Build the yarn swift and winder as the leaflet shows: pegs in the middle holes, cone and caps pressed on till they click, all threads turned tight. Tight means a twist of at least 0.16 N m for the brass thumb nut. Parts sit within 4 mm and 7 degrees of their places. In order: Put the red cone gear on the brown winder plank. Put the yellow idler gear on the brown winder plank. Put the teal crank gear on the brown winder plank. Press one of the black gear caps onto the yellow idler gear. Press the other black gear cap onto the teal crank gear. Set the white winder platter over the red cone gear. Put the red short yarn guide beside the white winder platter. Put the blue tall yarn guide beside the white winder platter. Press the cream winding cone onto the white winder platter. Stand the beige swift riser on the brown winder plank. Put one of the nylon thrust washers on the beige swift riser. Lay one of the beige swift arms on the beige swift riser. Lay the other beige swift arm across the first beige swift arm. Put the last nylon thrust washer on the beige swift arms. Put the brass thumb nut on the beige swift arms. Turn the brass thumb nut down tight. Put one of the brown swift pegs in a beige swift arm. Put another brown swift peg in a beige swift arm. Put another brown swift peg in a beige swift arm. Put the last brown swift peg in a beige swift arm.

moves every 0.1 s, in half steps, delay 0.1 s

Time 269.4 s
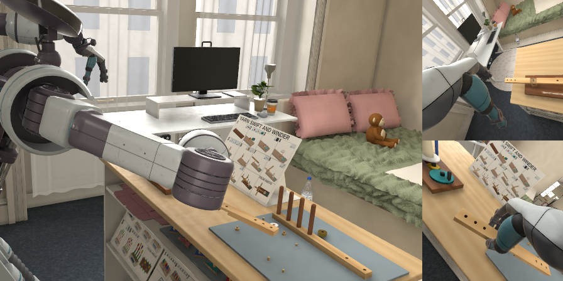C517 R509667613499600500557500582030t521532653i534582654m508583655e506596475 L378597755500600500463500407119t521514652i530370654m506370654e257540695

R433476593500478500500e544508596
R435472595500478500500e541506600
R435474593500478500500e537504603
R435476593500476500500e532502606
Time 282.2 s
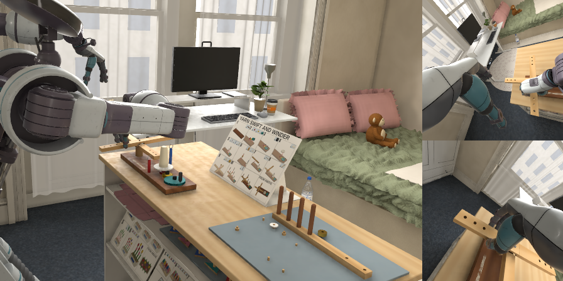C517 R410669751506600505445499583030t521532653i533583655m509583654e476605628 L378597755500600500463500407119t521514652i530370654m506370654e257540695

R500510500
R500510500
R500498500
hold
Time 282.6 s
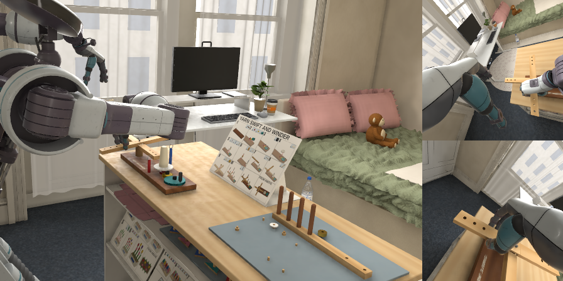C517 R410671751506600505445499583030t521532653i533583655m509583653e476606628 L378597755500600500463500407119t521514652i530370654m506370654e257540695

hold
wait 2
Rt501526492i499488497m500488496
hold
R500498500
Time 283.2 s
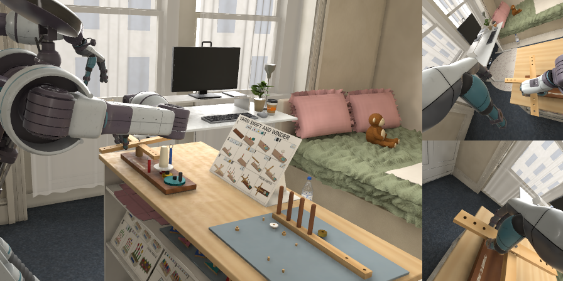C517 R410671751506600505445499583030t521532653i534583655m509583654e476606628 L378597755500600500463500407119t521514652i530370654m506370654e257540695

R500496500
R500488500
R500482500
R500474500
